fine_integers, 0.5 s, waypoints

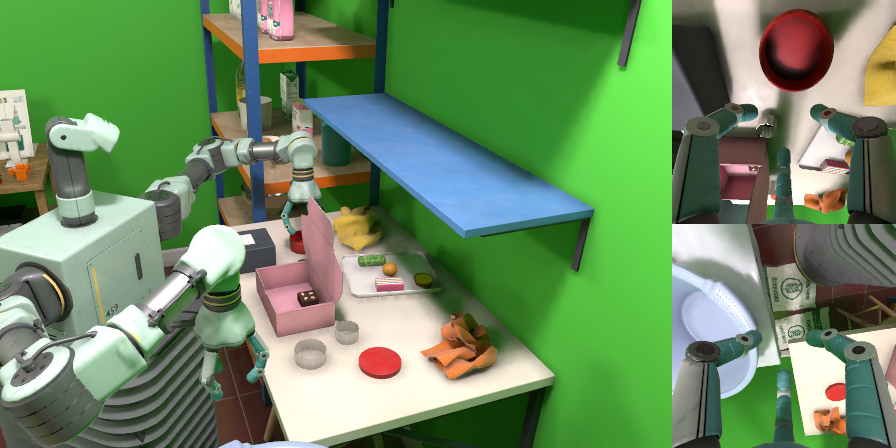R 427 -145 191, 0 0 -100, 0 100 0, 58, tips 0 -37 146, 32 18 147, -32 18 146. L 266 575 95, 11 -12 -99, 30 95 -8, 67, tips 0 42 147, 36 -21 146, -36 -21 147. Base. Camera 840 -786 846, -30 84 -44, 94 34 1
42667,-14506,19131,6,-31397,14,5751,0,-3679,14625,3173,1821,14650,-3208,1824,14649,26606,57456,9451,4526,29789,-1521,6729,0,4205,14655,3622,-2084,14629,-3550,-2072,14695,0,0,0

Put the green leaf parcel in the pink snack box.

42705,-14549,19116,6,-31406,28,5753,0,-3748,14628,3158,1831,14612,-3227,1826,14612,44849,61090,5445,8370,30261,3,6745,0,4241,14659,3589,-2074,14634,-3587,-2081,14699,-9,10,-2
